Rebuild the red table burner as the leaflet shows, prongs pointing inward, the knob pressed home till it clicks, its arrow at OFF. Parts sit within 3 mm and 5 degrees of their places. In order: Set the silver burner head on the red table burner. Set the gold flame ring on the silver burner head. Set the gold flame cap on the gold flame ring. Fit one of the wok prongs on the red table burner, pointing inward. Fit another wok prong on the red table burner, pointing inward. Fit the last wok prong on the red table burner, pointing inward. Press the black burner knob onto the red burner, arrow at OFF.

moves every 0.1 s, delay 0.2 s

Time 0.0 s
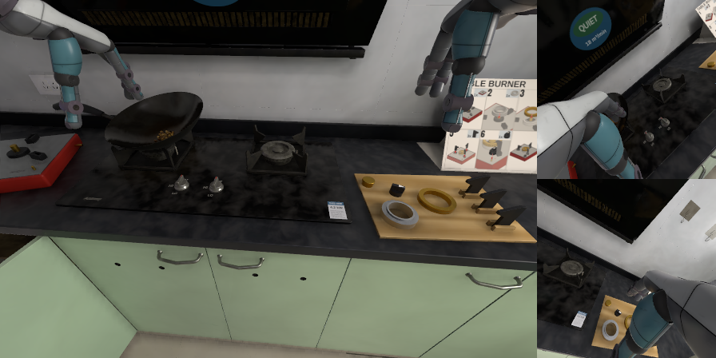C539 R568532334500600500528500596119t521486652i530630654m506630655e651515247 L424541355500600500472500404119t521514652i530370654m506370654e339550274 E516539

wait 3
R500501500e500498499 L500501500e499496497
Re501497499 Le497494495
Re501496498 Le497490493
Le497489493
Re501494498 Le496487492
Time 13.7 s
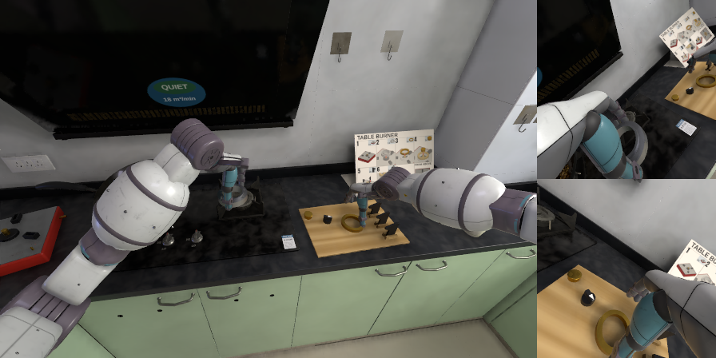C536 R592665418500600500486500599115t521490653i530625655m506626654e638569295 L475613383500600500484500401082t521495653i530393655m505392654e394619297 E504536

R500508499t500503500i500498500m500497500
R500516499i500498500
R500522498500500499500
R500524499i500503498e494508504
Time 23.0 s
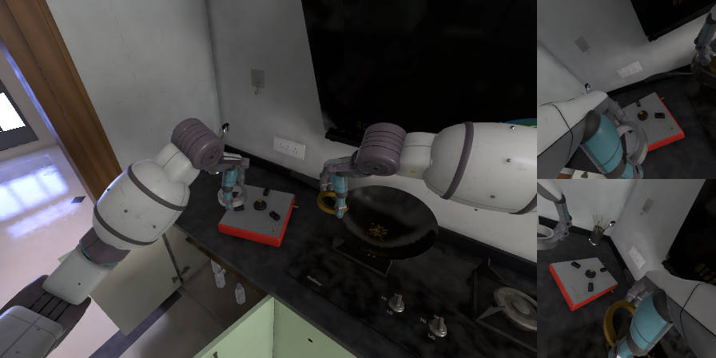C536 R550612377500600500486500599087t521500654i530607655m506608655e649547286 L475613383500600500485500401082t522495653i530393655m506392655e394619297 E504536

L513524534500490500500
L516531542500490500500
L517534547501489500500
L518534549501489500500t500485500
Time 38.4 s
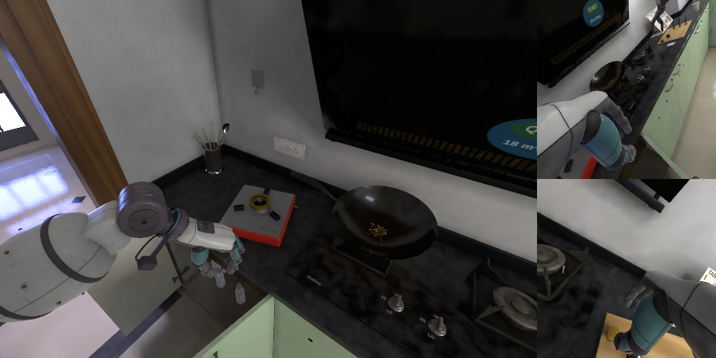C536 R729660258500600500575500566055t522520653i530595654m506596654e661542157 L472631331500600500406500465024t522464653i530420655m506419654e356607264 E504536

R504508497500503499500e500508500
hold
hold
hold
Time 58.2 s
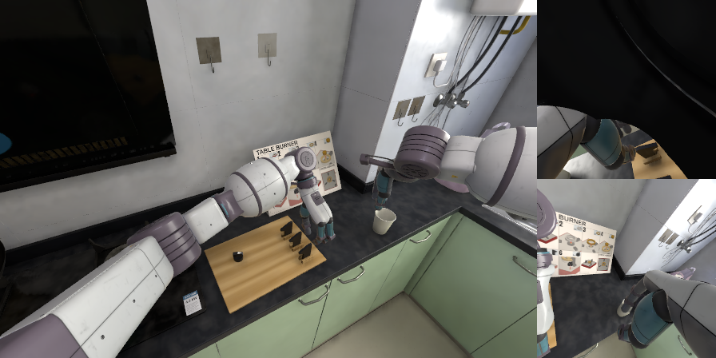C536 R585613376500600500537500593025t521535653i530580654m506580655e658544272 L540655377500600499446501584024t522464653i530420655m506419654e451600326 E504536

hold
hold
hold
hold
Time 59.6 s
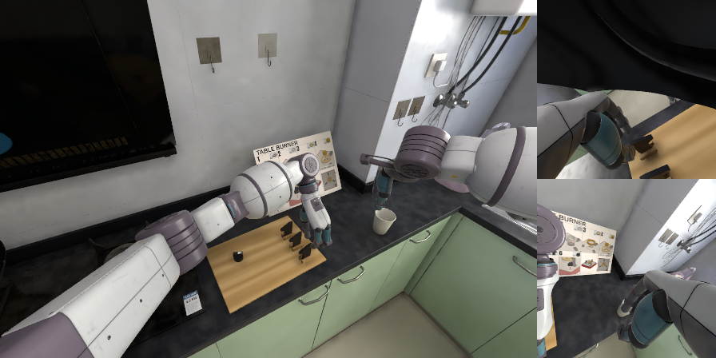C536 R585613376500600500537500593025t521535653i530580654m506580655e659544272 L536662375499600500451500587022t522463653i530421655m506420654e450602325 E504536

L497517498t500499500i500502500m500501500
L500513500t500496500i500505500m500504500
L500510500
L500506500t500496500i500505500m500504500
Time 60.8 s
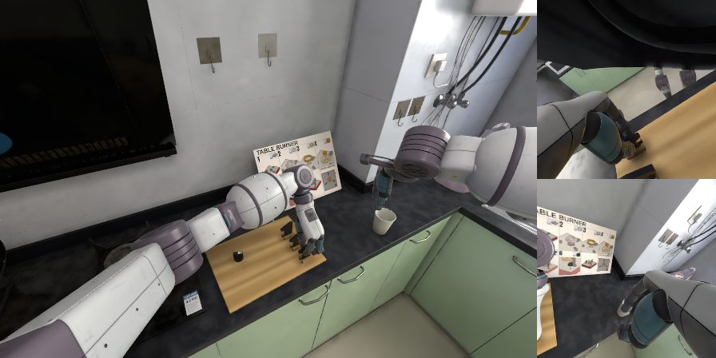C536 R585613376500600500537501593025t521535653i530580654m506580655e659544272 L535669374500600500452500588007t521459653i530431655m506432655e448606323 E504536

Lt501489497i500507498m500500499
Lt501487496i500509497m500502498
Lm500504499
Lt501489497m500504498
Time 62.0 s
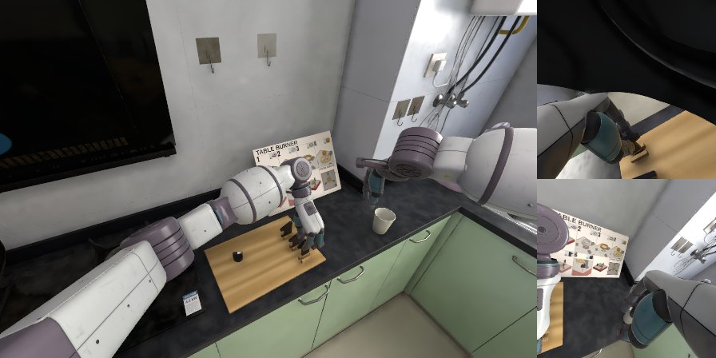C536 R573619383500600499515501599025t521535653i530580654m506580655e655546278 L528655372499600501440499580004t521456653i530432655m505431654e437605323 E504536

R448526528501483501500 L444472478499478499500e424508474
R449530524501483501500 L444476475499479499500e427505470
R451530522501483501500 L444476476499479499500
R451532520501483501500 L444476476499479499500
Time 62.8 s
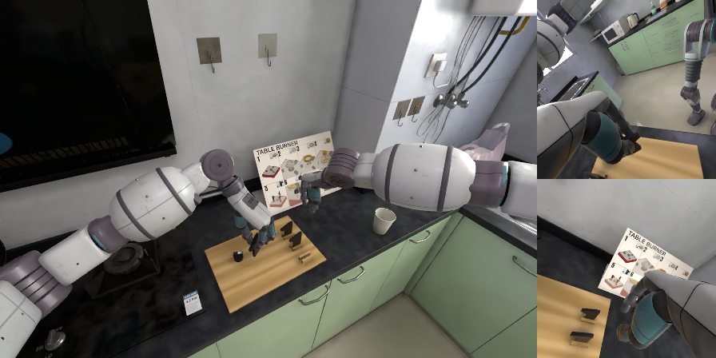C536 R535643400501600499469501595025t521535653i530580654m506580655e629558306 L486635354499600501406499534004t521456653i530432655m505431654e380605297 E504536

R481532505501488501500 L445477476499479500500
R491524502501492501500 L445477476499479500500e443465447
R498513501501496501500 L446477477500479500500
L448477478500479500500
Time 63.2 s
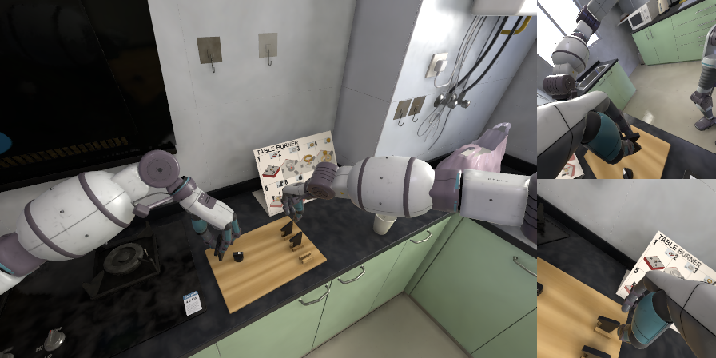C536 R525657403500600500452500588025t521535653i530580654m506580655e621563311 L463625344500600500400500503004t521456653i530432655m505431654e356595276 E504536

L452479479499479499500
L456480481499479499500
L467484486499482500500
L480488492500486500500
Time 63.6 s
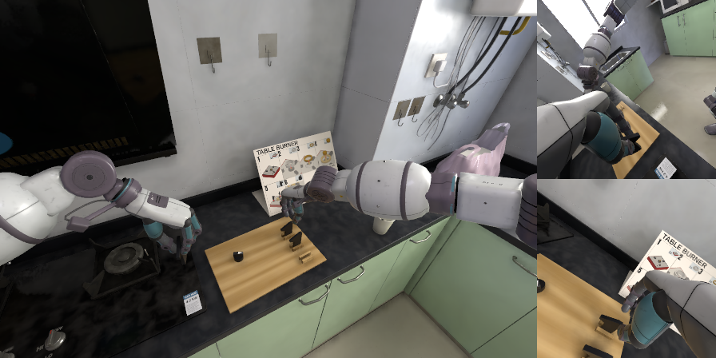C536 R525658403500600500451500587025t521535653i530580654m506580655e621564311 L442616336500600501404500472004t521456653i530432655m505431654e337573253 E504536

L492494497500493500500
hold
L500500501
L499500501500500500500
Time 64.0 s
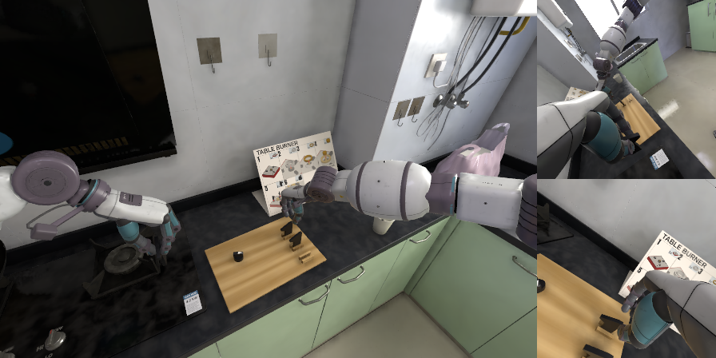C536 R525658403500600500451500587025t521535653i530580654m506580655e620564311 L437613333500600500408500461004t521456653i530432655m505431654e333562245 E504536

hold
hold
hold
R501500499 L500499499
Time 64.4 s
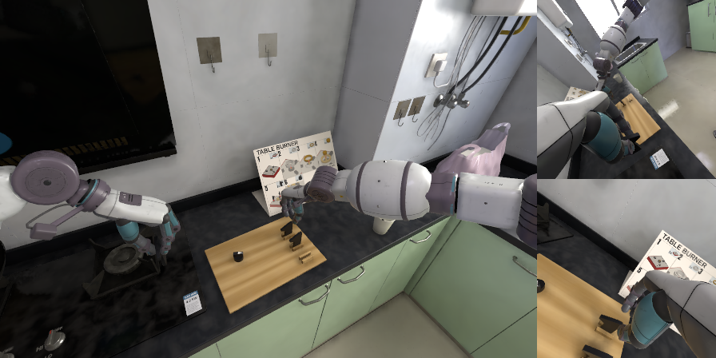C536 R525658403500600500451500587025t521535653i530580654m506580655e621564311 L436613334500600500408500460004t521456653i530432655m505431654e333562245 E504536

hold
hold
L500500500
hold
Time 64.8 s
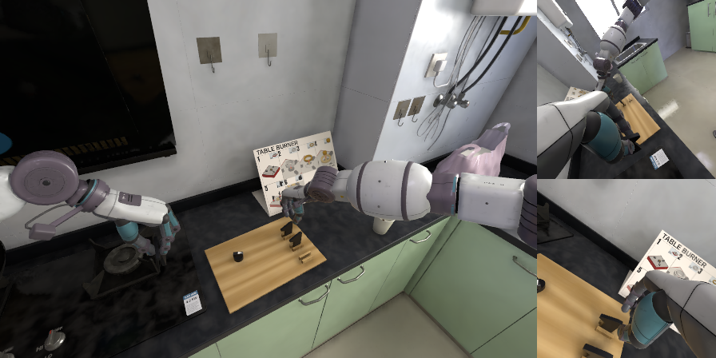C536 R525658403500600500451500587025t521535653i530580654m506580655e621564311 L436613333500600500408500461004t521456653i530432655m505431654e333561245 E504536

R497503499500499500500i500501500m500499500
R490510496t501504499i500498499m500498499
R487517494499499500500t500501500i500500501m500499500
R491521496t500501500i500500501
R496519499t500504499i500498499m500498499
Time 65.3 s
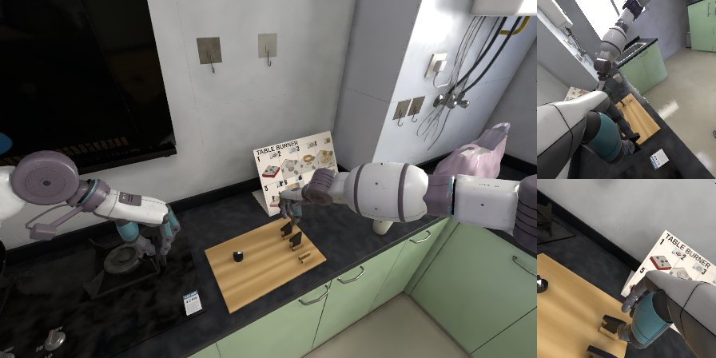C536 R522663401500600499450500587022t521537653i530580655m506579654e619566312 L436613333500600500408500461004t521456653i530432655m505431654e333562245 E504536

R499516499t500501501i500497500m500497500
R500511499t500503500i500496500m500496500
R501504500t500502501m500496501
Rt500504500i500495500m500495500
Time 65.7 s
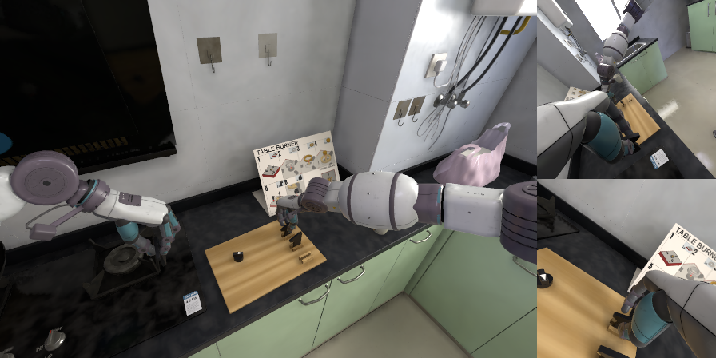C536 R521669401500600499450500587016t522539653i530576655m506575654e617570312 L436613333500600500408500461004t521456653i530432655m505431654e333562245 E504536

Rt500504500i500495500m500495500
Rt500505500i500495500m500495500
Rt500504500i500495500m500495500
Rt500499500i500495500m500499500
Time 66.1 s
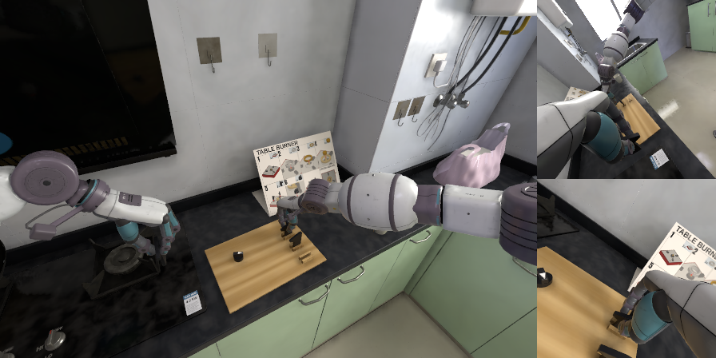C536 R521669401500600500450500587006t522544653i530571655m506570655e617571312 L436613333500600500408500461004t521456653i530432655m505431654e333562245 E504536

Rt500502499i500499499m500499499
R500501500t500507498i500497499m500498499
Rt501512497i500496498m500497499
Rt501513496i499493497m500496498 Li499509497
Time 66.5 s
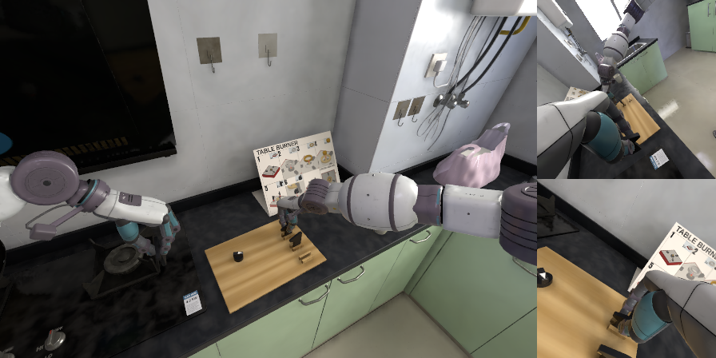C536 R521669401500600500450500587005t522544653i530569655m506569655e617571312 L436613333500600500408500461004t521456653i530432655m505431654e333562245 E504536

R500501501i499492497m500495498
hold
hold
hold
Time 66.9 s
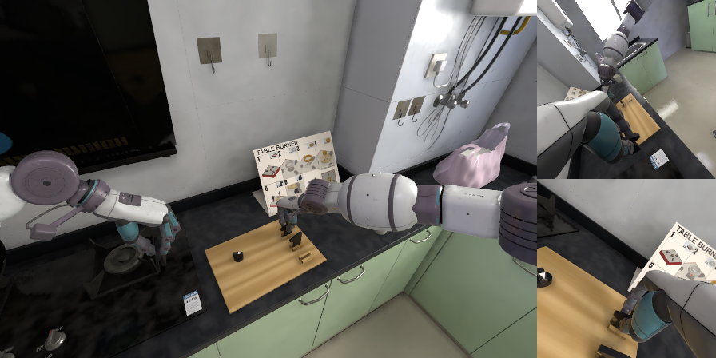C536 R521669401500600500450500587003t522545653i529569654m505569655e617571312 L436613333500600500408500461003t521456653i529433655m505431654e333562245 E504536

R501491500 L500499501
R501479499 L500499502
R502463497501501500500
R505454490500503500500
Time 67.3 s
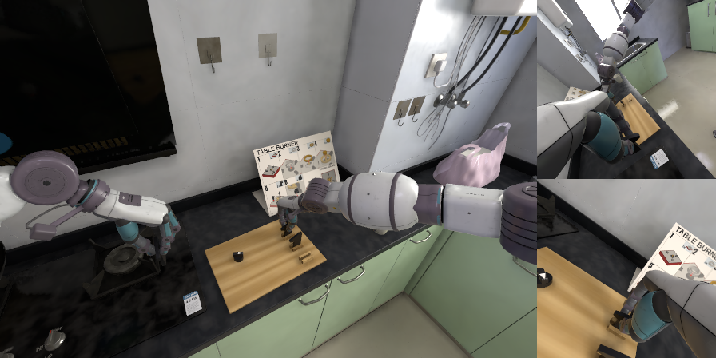C536 R521663401500600500450500587003t522545653i529569655m505569655e618569311 L436613334500600500408500461003t521456653i529433655m505431654e333562245 E504536

R511451478500506500500
R517453467500507500500 L501499499
R522458459499507499500 L501499499
R525462456499507499500e535478472
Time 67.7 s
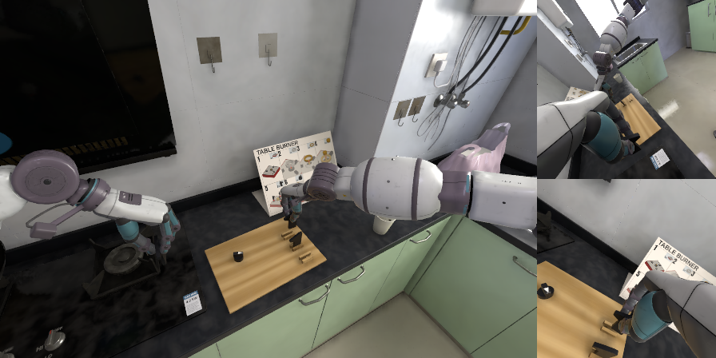C536 R527644391500600501458499591003t522545653i529569655m505568655e628560306 L436613334500600500408500461003t521456653i529433655m505431654e333562245 E504536

R525464455499507500500e535479470
R524465453499507500500e533481468
R524465453499506500500
R524464455499506500500
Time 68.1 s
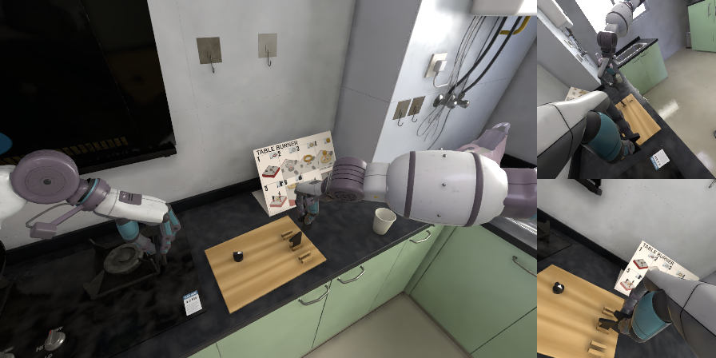C536 R536631374500600501466499594003t522545653i529569655m505568655e643552293 L436613334500600500408500461003t521456653i529433655m505431654e333562245 E504536

R523468457498507499500
R520472462498507499500
R515478472499506499500
R510485481499505499500
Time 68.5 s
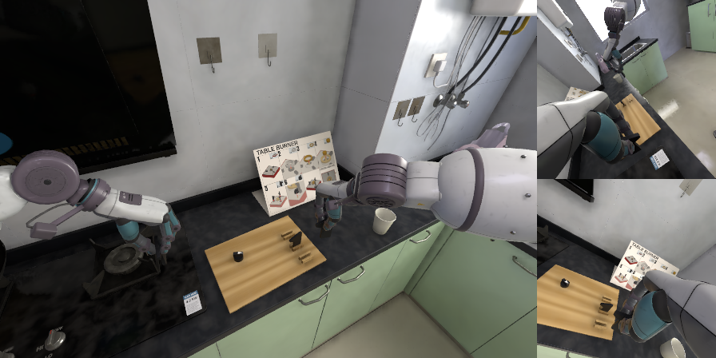C536 R545617357500600501475499597003t522545653i529569655m505568655e654547279 L436613334500600501408500461003t521456653i529433655m505431654e333562245 E504536

R505493490499504500500
hold
Rt500511497
hold
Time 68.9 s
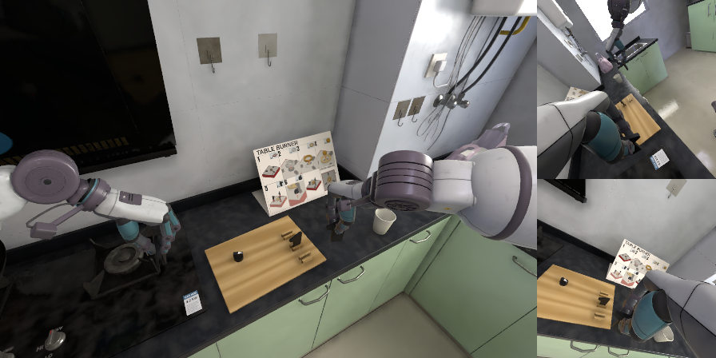C536 R548613351500600501481499598003t522545653i529569655m505568655e657545275 L436613334500600500408500460003t521456653i529433655m505431654e333562245 E504536

R500499500
B500501501
B500504505
B499507509
B499510512
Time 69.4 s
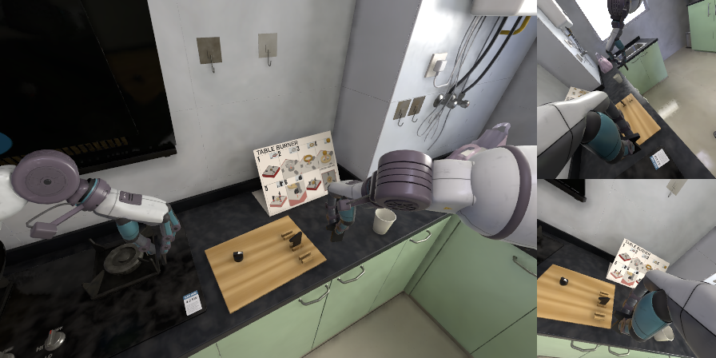C536 R548613351500600500481500598003t521545653i529569655m505569655e656545275 L436613334500600500408500461003t521456653i529433655m505431654e332562245 E504536

B499513516
B499516519
B498519523
B498521526
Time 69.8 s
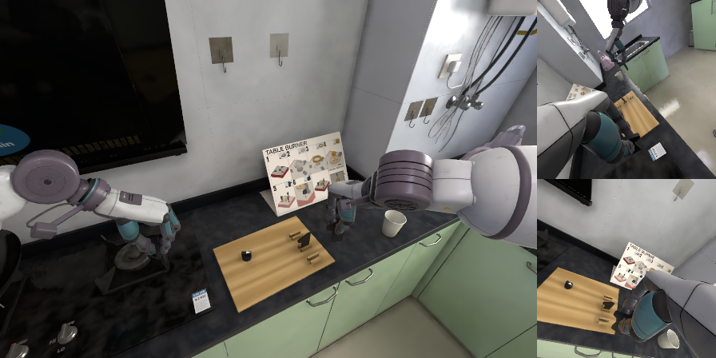C536 R548613351500600500481500598003t521545653i529569655m505569655e655545276 L436613334500600500408500461003t521456653i529433655m505431654e332562244 E504536

B498524529
B498526532
B497528535
B497530538
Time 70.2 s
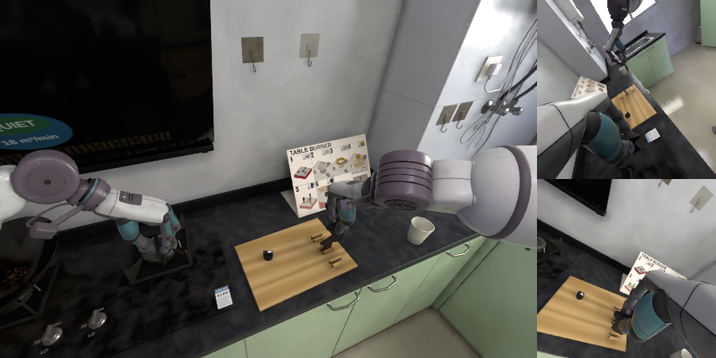C536 R548613351500600500481500598003t521545653i529569655m505569655e657545275 L436613334500600500408500461003t521456653i529433655m505431654e333562245 E504536

B497533540
B497534542
B496536544
B496537545
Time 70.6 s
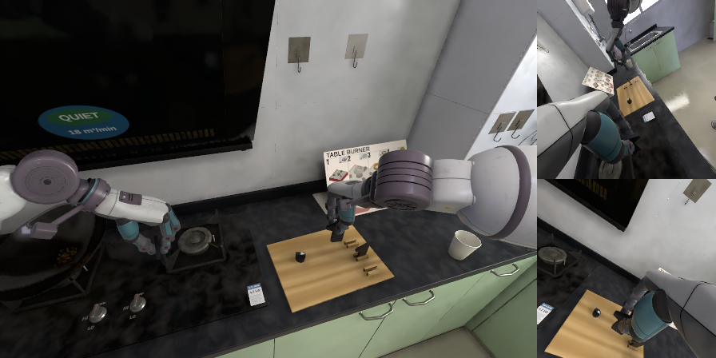C536 R548613351500600500481500598003t521545653i529569655m505569655e654545277 L436613334500600500408500460003t521456653i529433655m505431654e330562242 E504536

B496538547
B495539548
B495540550
B495541550
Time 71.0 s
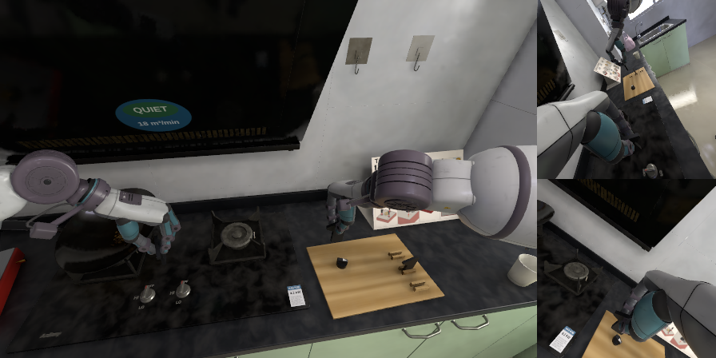C536 R548613351500600500481500598003t521545653i529569655m505569655e654545278 L436613334500600500408500460003t521456653i529433655m505431654e330562242 E504536

B496541551
B496541550
B496541551
B495541550
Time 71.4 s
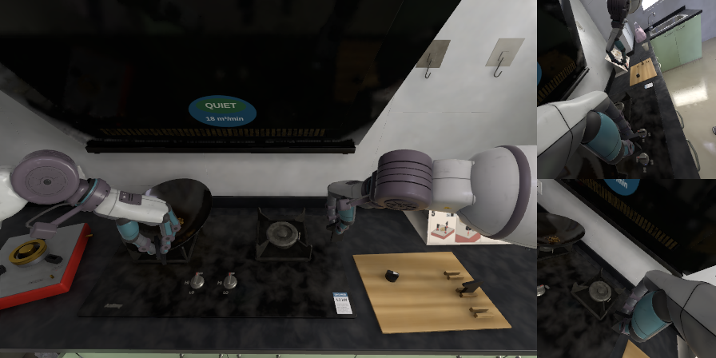C536 R548613351500600500481500598003t521545653i529569655m505569655e654545278 L436613334500600500408500460003t521456653i529433655m505431654e330562242 E504536

B495541550
B496540549
B496539548
B496537546
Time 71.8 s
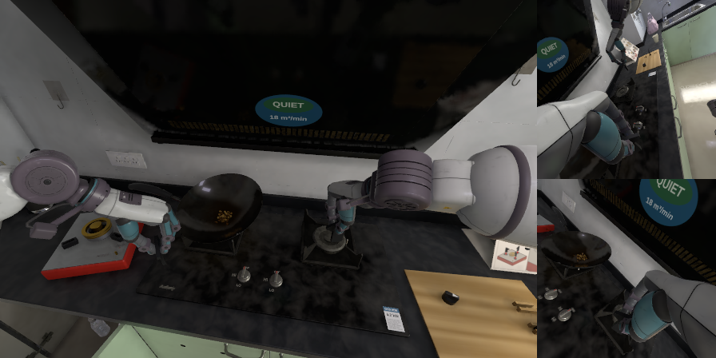C536 R548613351500600500481500598003t521545653i529569655m505569655e654545278 L436613334500600500408500460003t521456653i529433655m505431654e330562242 E504536

B496536544
B496534542
B497533540
B497531538
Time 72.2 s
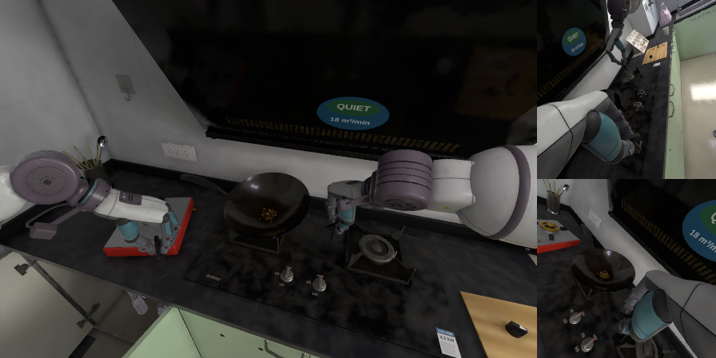C536 R548613351500600500481500598003t521545653i529569655m505569655e654545277 L436613334500600500408500460003t521456653i529433655m505431654e331562242 E504536

B497529536
B497527533
Lt500490497i500510496m501503499 B498525530
B498522527
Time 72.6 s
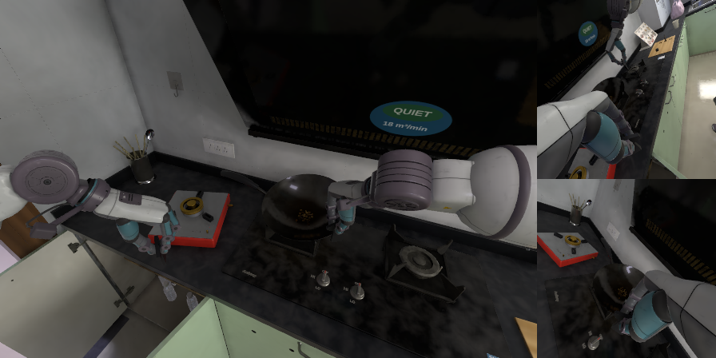C536 R548613351500600500481500598003t521545653i529569655m505569655e655545277 L437613334500600500408500460003t521456653i529433655m505431654e332562243 E504536

B498519524
B499516521
B499514517
B499511513
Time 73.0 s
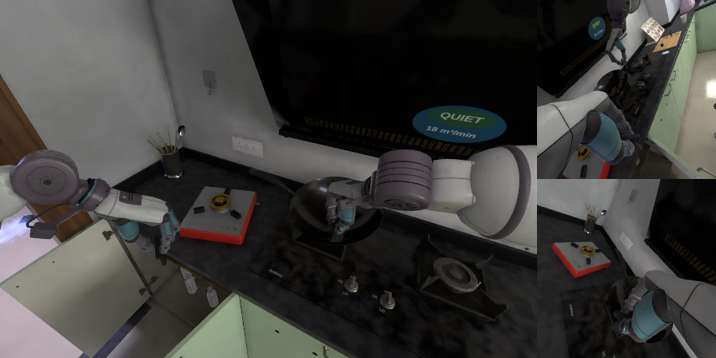C536 R548613351500600500481500598003t521545653i529569655m505569655e656545276 L437613334500600500408501461004t521456653i530434654m506431655e333562244 E504536

B499508509
Rt499511496 B500505506
hold
Lt502489497i499508497m500504498
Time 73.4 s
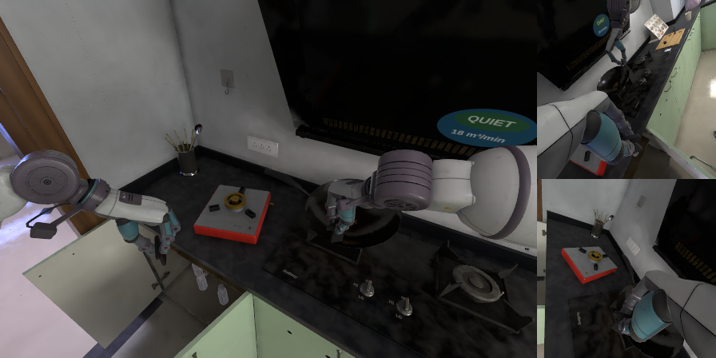C536 R548613351500600500481500598003t521545653i529569655m505569655e657545275 L437613334500600500408500460004t521456653i530434654m506431655e333562245 E504536

hold
hold
hold
hold
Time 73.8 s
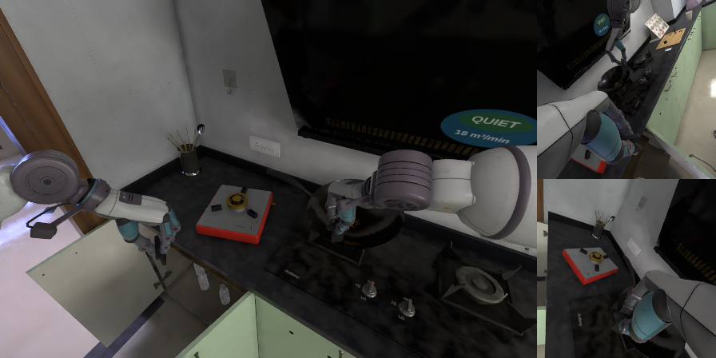C536 R548613351500600500481500598003t521545653i529569654m505569655e657545275 L436613334500600500408500460004t521456653i529433655m506431654e333562245 E504536

hold
hold
hold
R495506506500505500500
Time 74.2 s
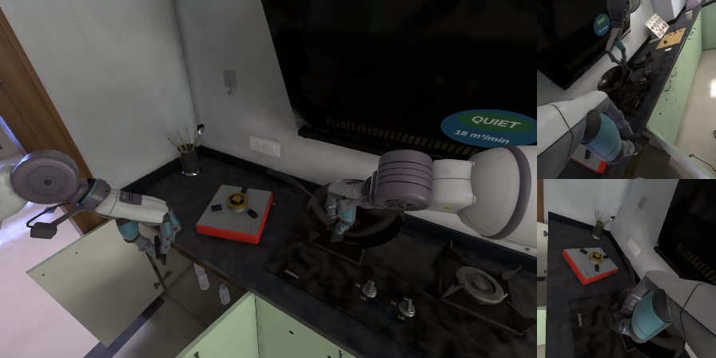C536 R548613351500600500481500598003t521545653i529569654m505569655e657545275 L436613334500600500408500461004t521456653i529433655m506431654e333562245 E504536

R488513513500511500500
R477518525500514500500
R467518536500516500500
R460518543500516499500
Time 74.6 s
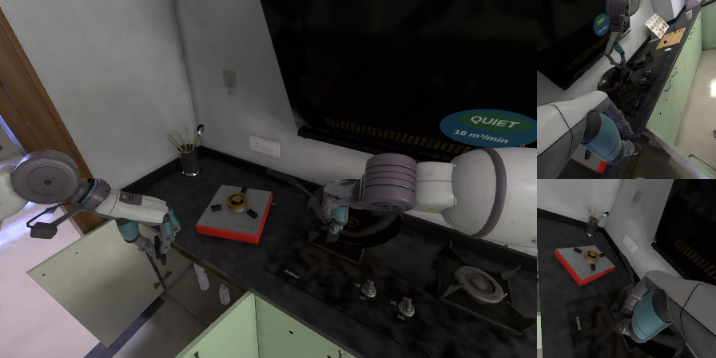C536 R541619359499600500496500600003t521545653i529569654m505569655e651548284 L436613334500600500408500461004t521456653i529433655m506431654e333562245 E504536

R457517546501516499500
R456516547501515499500e441510551
R456515547501515500500e439509547
R456514548501515500500e437511542
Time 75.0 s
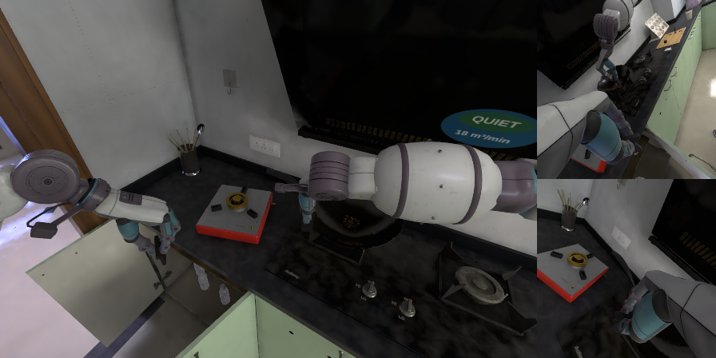C536 R527625375500600499516501599003t521545653i529569654m505569655e629553306 L436613334500600500408500461004t521456653i529433655m506431654e333562245 E504536

R456516548501515500500
R455514549502515499500
R455515548502515499500
R456517547501515500500
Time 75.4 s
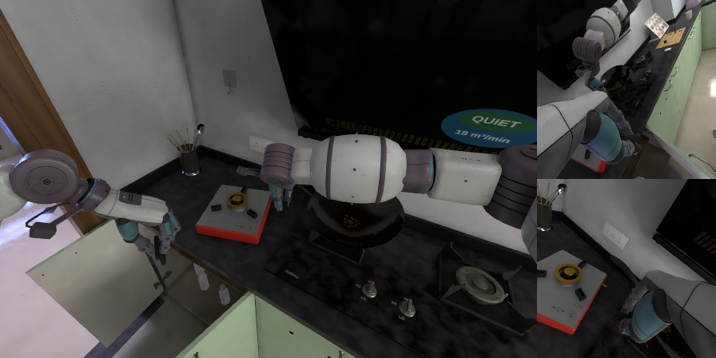C536 R506632398500600499539501592003t521545653i529569654m505569655e602558322 L436613334500600500408500461004t521456653i529433655m506431654e333562245 E504536

R457518546501516500500
R462522541502516500500
R467526534502515499500
R479525522502513499500
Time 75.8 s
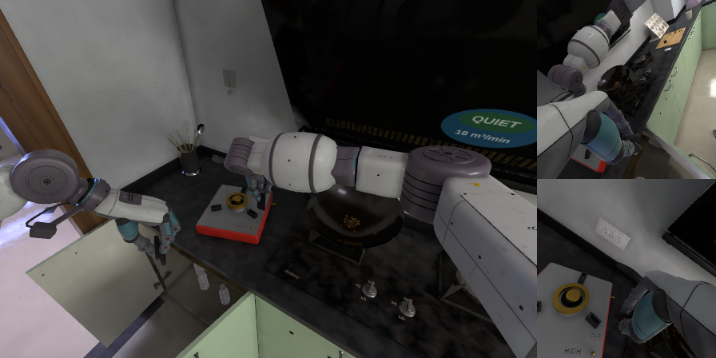C536 R491640414499600498557502582003t521545653i529569654m505569655e571565329 L436613334500600500408500461004t521456653i529433655m506431654e333562245 E504536

R489521511502509500500
R497511505502505500500t500511497m501494497
R500504501
hold
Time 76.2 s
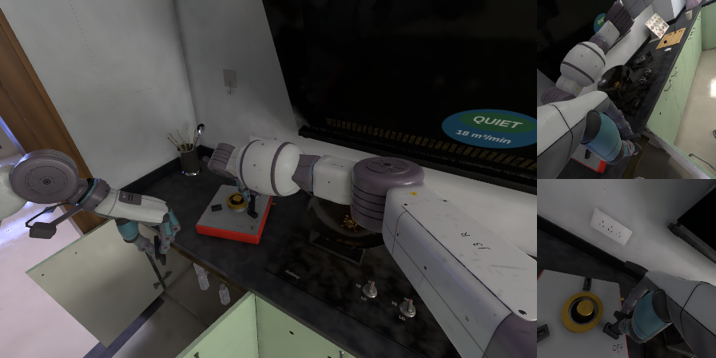C536 R485649420500600499568501573003t521545653i529569654m506568655e555570329 L436613334500600500408500461004t521456653i529433655m506431654e333562245 E504536

R500500500501500500500
hold
hold
R500501500501499499500
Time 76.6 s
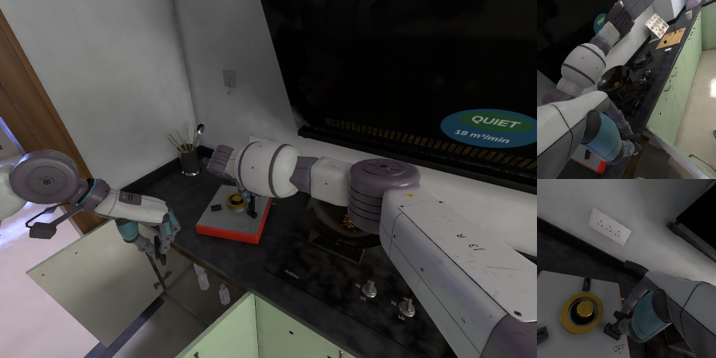C536 R485649420500600500568500573003t521545653i529569654m506568655e555570329 L436613334500600500408500461004t521456653i529433655m506431654e333562245 E504536

R500502500
R499504500501499499500 Lt503489497m500504498
R499504501501499498500
R499505501
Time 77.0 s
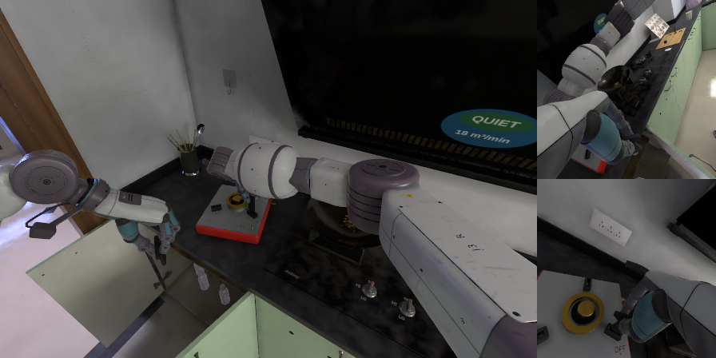C536 R485650421501600501567498574003t521545653i529569654m506568655e554571330 L436613334500600500408500461004t521456653i529433655m506431654e333562245 E504536

R500504500
R500504500
R501505500
R500505499
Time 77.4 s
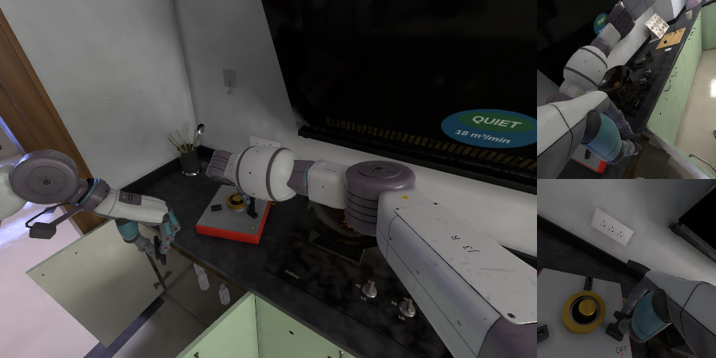C536 R485652421503600502567497574003t521545653i529569654m506568655e553571329 L436613334500600500408500461004t521456653i529433655m506431654e333562245 E504536

R500505499
R500505500
R500506500
R500506500
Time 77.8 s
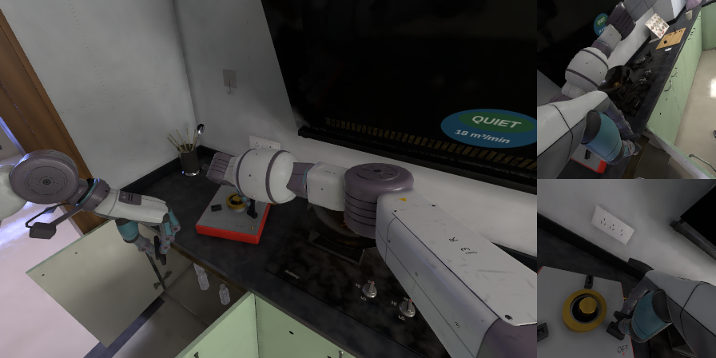C536 R485655421503600502567497574003t521545653i529569654m506568655e553573329 L436613334500600500408500461004t521456653i529433655m506431654e333562245 E504536

R500505500
R500505500
R500505500
hold
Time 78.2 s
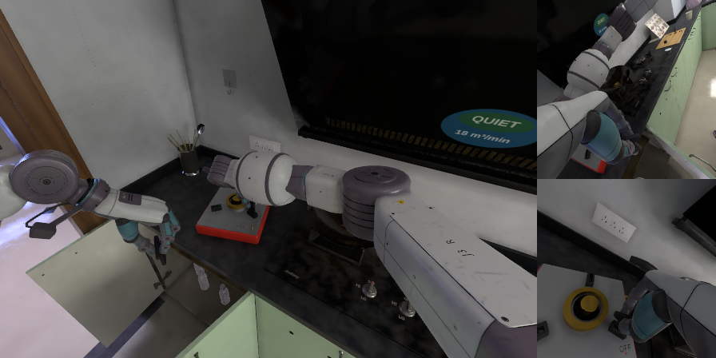C536 R485657421503600502567497574003t521545653i529569654m506568655e552574329 L436613334500600500408500461004t521456653i529433655m506431654e333562245 E504536

R500499500
R500499500t501511497m500495498
hold
hold
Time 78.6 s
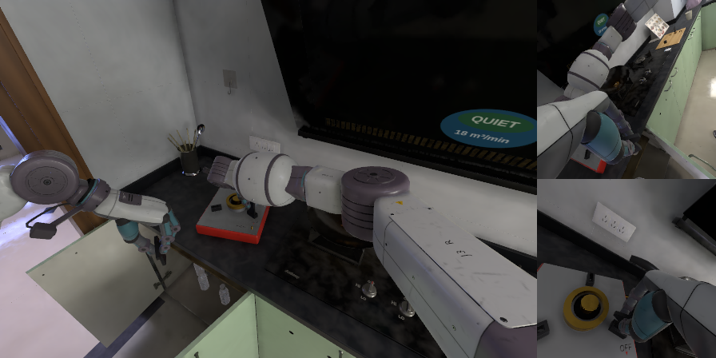C536 R485657421503600502567497574003t521545653i529569654m506568655e552574329 L436613334500600500408500461004t521456653i529433655m506431654e333562245 E504536

hold
hold
Rt501506499i500496499m500497499
Rt500501500i500499500m500499500
